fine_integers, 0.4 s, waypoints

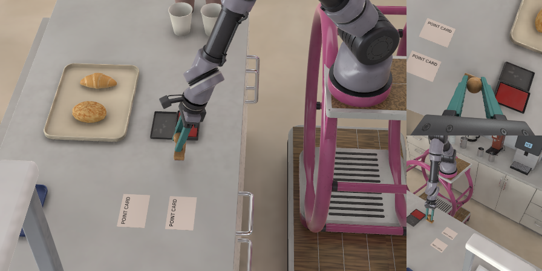R 429 -605 84, 10 -32 -94, -96 -28 0, 30. Camera 1691 -384 1484, -68 -8 -73, -8 100 -3
42886,-60510,8376,23286,-17446,4070,2994

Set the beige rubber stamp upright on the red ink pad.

34379,-60167,10445,23309,-17451,4058,0
